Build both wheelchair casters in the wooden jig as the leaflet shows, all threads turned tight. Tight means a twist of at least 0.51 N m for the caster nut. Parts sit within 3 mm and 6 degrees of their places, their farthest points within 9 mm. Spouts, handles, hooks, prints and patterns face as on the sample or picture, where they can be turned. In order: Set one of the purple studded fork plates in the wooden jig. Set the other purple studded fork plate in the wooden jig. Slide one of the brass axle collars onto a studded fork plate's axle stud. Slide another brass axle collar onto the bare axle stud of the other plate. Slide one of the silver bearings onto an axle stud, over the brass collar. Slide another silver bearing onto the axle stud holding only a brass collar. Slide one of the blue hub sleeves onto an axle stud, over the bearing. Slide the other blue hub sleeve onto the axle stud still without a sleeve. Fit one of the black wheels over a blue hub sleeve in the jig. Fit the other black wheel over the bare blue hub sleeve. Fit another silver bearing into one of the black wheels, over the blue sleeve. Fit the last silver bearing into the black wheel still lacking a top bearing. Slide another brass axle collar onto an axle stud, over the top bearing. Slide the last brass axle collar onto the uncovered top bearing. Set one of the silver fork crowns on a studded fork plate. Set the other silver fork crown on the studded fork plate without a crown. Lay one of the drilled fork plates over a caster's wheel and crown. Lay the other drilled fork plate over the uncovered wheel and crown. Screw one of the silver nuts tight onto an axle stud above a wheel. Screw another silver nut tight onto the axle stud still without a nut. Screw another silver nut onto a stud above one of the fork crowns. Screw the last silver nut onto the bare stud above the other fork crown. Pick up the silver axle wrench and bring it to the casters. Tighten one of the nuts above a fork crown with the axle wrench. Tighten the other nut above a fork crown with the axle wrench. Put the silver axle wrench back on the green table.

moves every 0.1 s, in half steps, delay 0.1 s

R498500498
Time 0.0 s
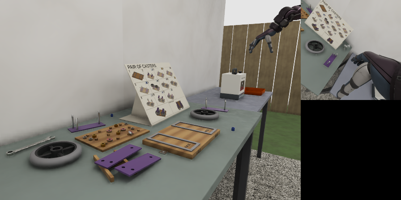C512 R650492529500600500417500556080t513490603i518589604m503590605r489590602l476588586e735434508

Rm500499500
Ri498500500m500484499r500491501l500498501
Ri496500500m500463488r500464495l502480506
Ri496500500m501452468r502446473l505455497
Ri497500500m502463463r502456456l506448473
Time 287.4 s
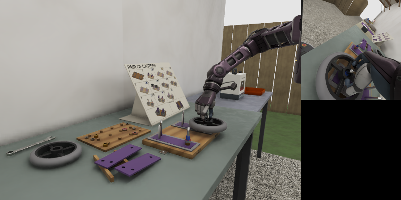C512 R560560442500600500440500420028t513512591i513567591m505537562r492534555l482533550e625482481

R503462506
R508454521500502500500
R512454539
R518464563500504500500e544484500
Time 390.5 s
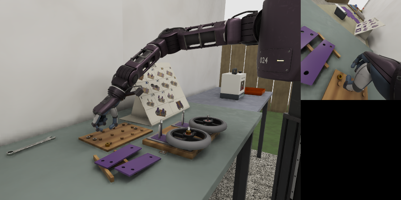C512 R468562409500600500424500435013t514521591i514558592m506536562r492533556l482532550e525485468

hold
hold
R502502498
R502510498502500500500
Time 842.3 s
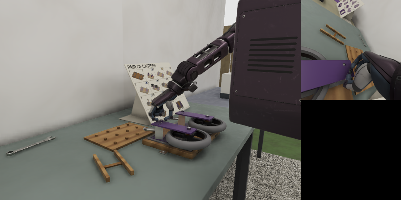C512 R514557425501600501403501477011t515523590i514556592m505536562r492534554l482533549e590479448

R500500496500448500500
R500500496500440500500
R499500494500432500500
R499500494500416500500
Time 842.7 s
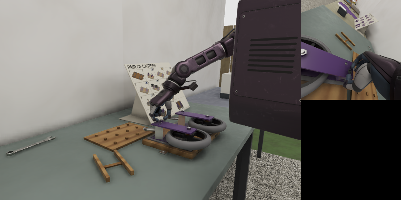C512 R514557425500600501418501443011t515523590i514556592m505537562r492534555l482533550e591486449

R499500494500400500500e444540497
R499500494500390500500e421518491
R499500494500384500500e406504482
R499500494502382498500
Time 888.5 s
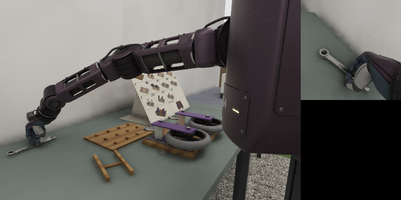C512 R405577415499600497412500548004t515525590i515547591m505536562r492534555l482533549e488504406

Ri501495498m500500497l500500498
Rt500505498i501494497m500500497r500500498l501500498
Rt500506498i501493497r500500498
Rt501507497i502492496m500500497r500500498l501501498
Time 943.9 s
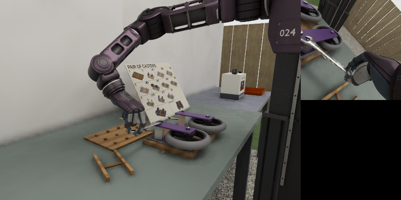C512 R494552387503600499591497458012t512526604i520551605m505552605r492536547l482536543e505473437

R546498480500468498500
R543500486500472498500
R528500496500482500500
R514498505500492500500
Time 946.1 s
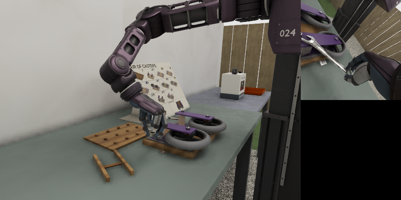C512 R506552384503600499599497483012t513526604i520551605m505552605r492536547l482536543e505472434

hold
hold
hold
R504498500502498500500
R508498499502496500500
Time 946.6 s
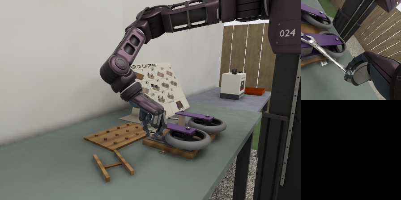C512 R506552385503600499599497483012t513526604i520551605m505552605r492536547l482536543e505472434

R512498499500494500500
R514498499500494500500t503517494i498490496m500491495
R510498501500496500500
R506498501500496500500
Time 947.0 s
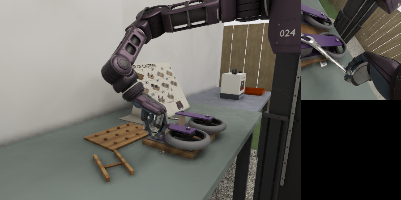C512 R508552385503600500599497487012t513526604i520550605m505551605r492536547l482536543e505472434

R504498504
R503498506
R503498508
R503498508
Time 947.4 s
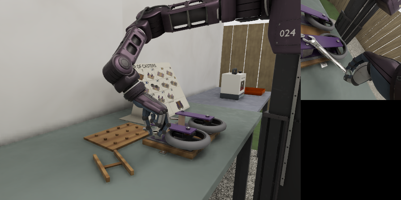C512 R508552385503600500599497489012t514525604i520550605m506551604r492536547l482536543e505472434

R503500508
R501500506
hold
hold
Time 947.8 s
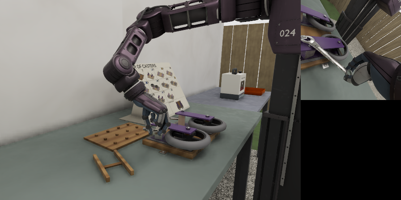C512 R508552387503600500599497489012t513525604i520550605m506551604r492536547l482536543e505472436

Rt502518494i498491497m499492497
hold
hold
R506498501500498500500
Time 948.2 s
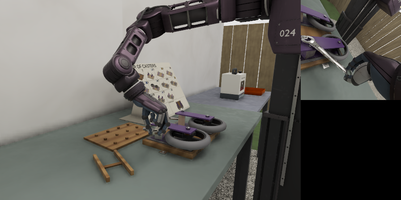C512 R508552387503600500599497489012t513526604i519550605m506551605r492536547l482536543e505472436

R510498505500496500500
R510498505500494500500
R509500505500494500500
R504500504500498500500
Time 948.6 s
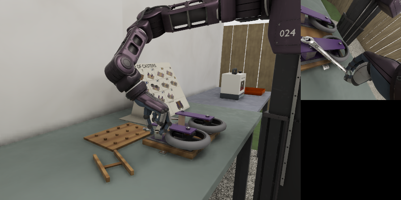C512 R509552388503600500600497492012t513526604i519550605m506551605r492536547l482536543e505472436

R498500502500502500500
R494498501500506500500
R492498501500508502500
R484498503500514502500e501492506
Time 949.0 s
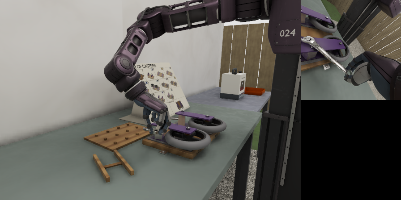C512 R508552388503600500599497490012t513526604i519550605m506551605r492536547l482536543e505472437

R476498506500522500500
R469498509500528500500
R467500511500530500500
R465500513500530500500
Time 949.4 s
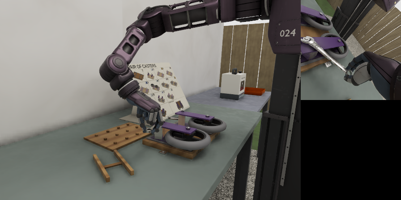C512 R503552390503600499597497474012t513526604i519550605m506551605r492536547l482536543e506471439

R463500515500532500500
R465498517500532500500
R468498519500530502500
R470498519500530502500
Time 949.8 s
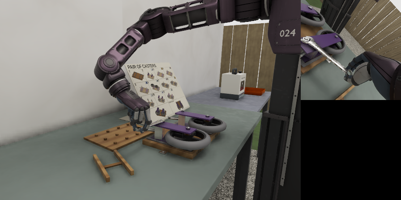C512 R495552393503600499588497453012t513526604i519550605m506551605r492536547l482536543e507472442

R474498518500526500500
R483498512500516500500
hold
hold
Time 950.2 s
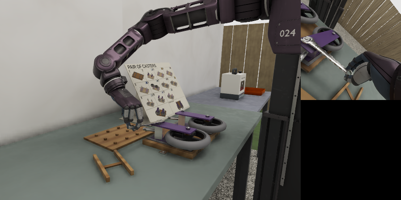C512 R491552396503600498580497441012t513526604i519550605m506551605r492536547l482536543e508472446

hold
R495500507500508502500
R485500513500518500500
R480500520500524500500
R478498524500526500500
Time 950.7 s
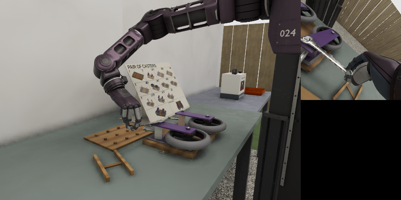C512 R489552398502600498577497436012t513526604i519551605m506551605r492536547l482536543e509472447

R476498526502528500500
R478498528502528500500e508492517
R480498528500528502500
R484500526500524502500
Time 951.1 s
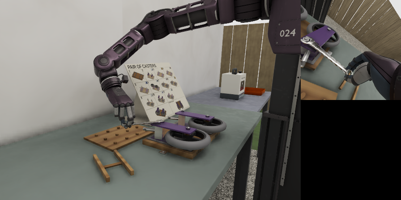C512 R484552403502600498563497423012t513526604i519551605m506551605r492536547l482536543e510471451

R491500515500514500500
hold
R500498500
hold
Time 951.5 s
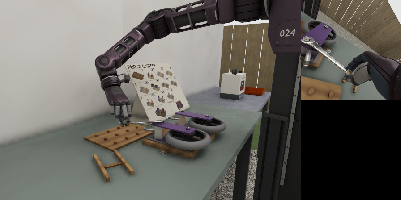C512 R482552406502600498554497416012t513526604i519551605m506552605r492536547l482536543e512471453

hold
R497498508500510500500
R492498519500518500500
R487498529500524502500
R487500533500528502500
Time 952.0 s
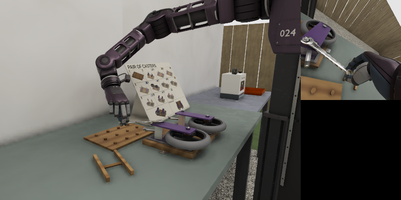C512 R481552408502600498549497413012t513526604i519551605m506552605r492536547l482536543e513470455

R489500535500528500500
R491498531500526500500
R494498521500516500500
hold
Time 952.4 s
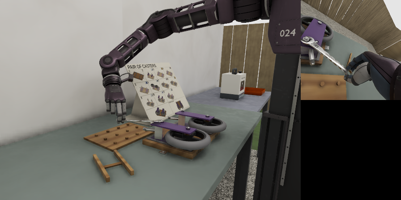C512 R478552415501600497531497405012t513526604i519551606m506552605r492536547l482536543e516469460

hold
hold
R500500504500506500500
R499500512500510500500
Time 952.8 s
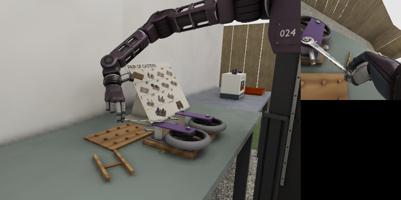C512 R478552416501600497529497404012t513526604i519551606m506552605r492536547l482536543e516469460

R498498518502512502500
R498498518502514502500
R499498512500510500500
hold
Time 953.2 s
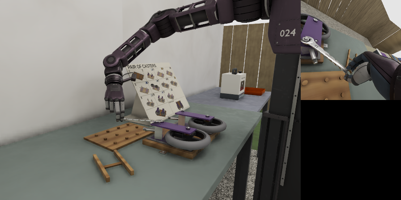C512 R477552419500600498520498402012t513527604i519551606m506552605r492536547l482536543e518468463

hold
hold
R501500494500496500500
R503500488500490500500
R505498486500488500500
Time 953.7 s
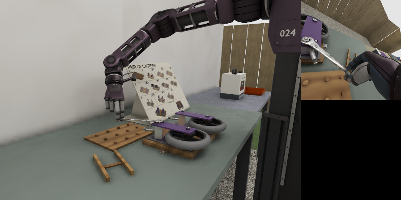C512 R477552419501600497521497402012t513526604i519551606m506552605r492536547l482536543e517469462

R505498486502490500500
R503498488504494502500
R501498490504496502500
R499498492498496500500
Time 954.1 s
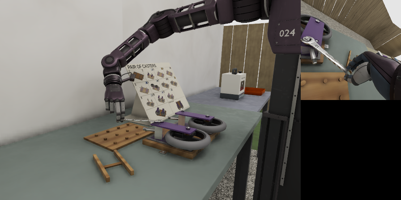C512 R478552417500600498526498404012t513526604i519551606m506552605r492536547l482536543e517469461

R497500494492496497500
R495500494496498498500
R495498494502500502500
R497498494
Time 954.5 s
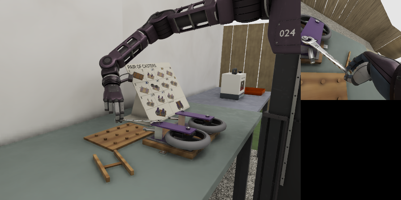C512 R477552416501600496529496404012t513526604i519551606m506552605r492536547l482536543e516470460

hold
hold
R502498500
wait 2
R500498498
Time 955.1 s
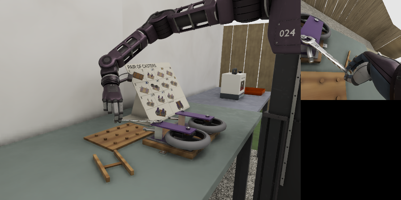C512 R476552415500600497528497404012t513526604i519551606m506552605r492536547l482536543e515470459

R497498494
R495498492
R495500490500498500500
R493500489
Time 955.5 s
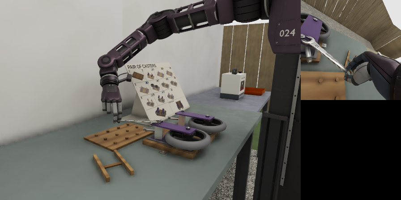C512 R475552414500600497529497404012t513526604i519551606m506552605r492536547l482536543e515470459

R496498482500492500500
R505498471500482500500e484500473
R513498461502474500500
R518498454502468500500
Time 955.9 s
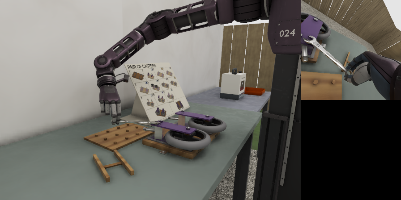C512 R475552410501600497537497407012t514526604i519551606m506552605r492536547l482536543e513471455

R524500454500466500500
R526500453500464500500
R530498455500466500500
R532498457500466500500t501517494i500491497m499491496
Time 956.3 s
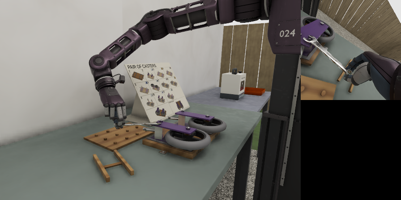C512 R479552401502600498558497419012t514526604i519551606m506551605r492536547l482536543e509472448

R535498461500466500500
R537498463500464500500
R539498464500466500500
R541500466500466498500
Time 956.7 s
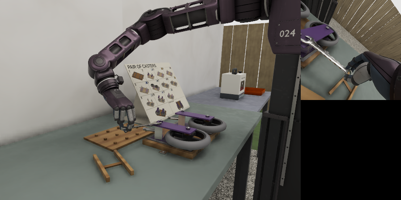C512 R486552393502600498577497436012t513526604i521551606m505552605r492536547l482536543e507472443

R543500470500466498500e492496473
R546498472500466500500t500511496i498495498m499493497
R548498474500466500500
R548500478500466500500
